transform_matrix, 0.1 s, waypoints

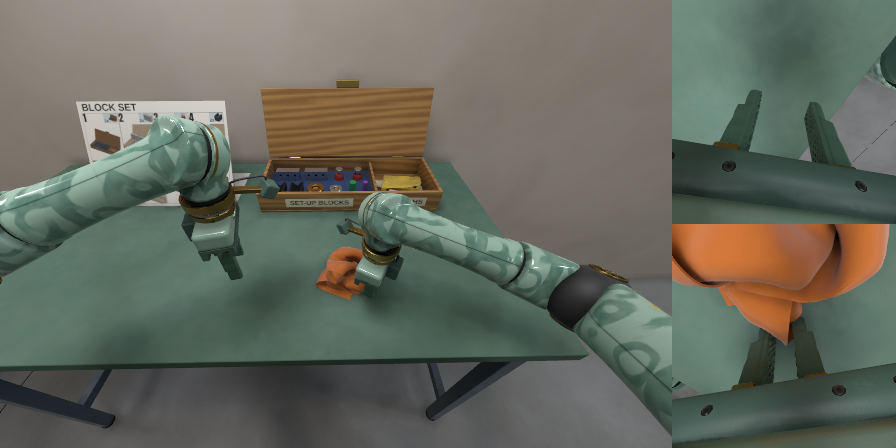R 460 -79 876, 1 2 -100, 88 -47 1, 18. L 439 180 994, 0 1 -100, -97 -24 0, 43. Base. Head 0 43. Camera 164 0 1342, 73 0 -68, 0 -100 0
right matrix: 0.470 0.882 0.015 0.460 0.882 -0.471 0.016 -0.079 0.021 0.006 -1.000 0.876; gripper: 0.018
left matrix: 0.244 -0.970 0.001 0.439 -0.970 -0.244 0.012 0.180 -0.012 -0.004 -1.000 0.994; gripper: 0.043
base: 0.000 0.000 0.000
head: -0.002 0.750

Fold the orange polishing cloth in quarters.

right matrix: 0.473 0.881 0.009 0.460 0.881 -0.473 0.018 -0.080 0.020 -0.001 -1.000 0.875
left matrix: 0.243 -0.970 0.001 0.438 -0.970 -0.243 0.010 0.180 -0.010 -0.004 -1.000 0.994
base: -0.001 0.000 -0.001
head: 0.013 0.750
